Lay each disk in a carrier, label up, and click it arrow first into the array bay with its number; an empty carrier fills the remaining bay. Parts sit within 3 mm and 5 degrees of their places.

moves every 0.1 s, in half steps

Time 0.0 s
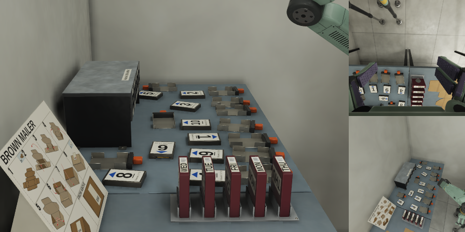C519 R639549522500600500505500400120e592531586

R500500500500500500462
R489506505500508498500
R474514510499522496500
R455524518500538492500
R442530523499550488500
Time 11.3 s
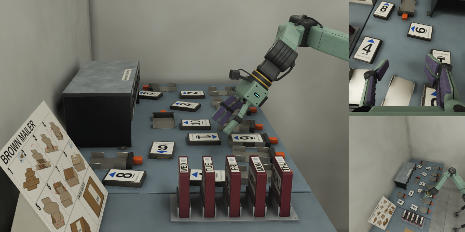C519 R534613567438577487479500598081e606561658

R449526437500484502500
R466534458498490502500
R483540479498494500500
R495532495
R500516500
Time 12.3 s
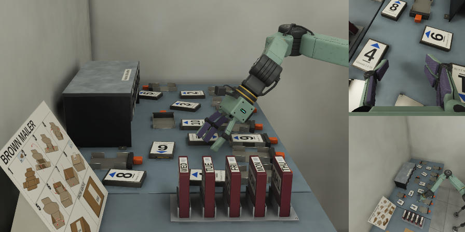C519 R525621561438577483473500596081e599567655

B507481450
B508477442
B508476439
B508478443
B507482452
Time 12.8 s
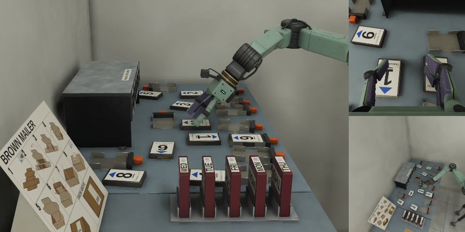C519 R518621615436577495493500600081e610567691

B505487467
B502494485
hold
hold
hold
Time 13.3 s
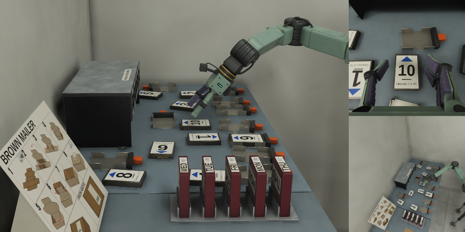C519 R518621631436577499499500600081e614567701

hold
hold
hold
R500522500
R498542501
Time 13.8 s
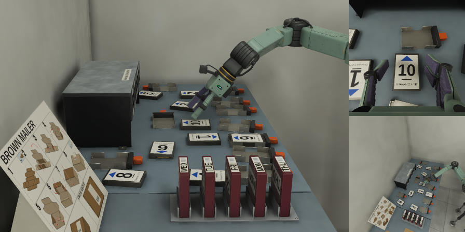C519 R518625631436577499499500600081e614568701

R498546501
R500534500
R502518499
hold
R500500500
hold
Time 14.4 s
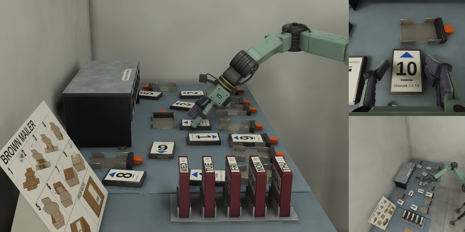C519 R518630631436577499499500600081e613573701

R500500500500502500479
hold
hold
hold
hold
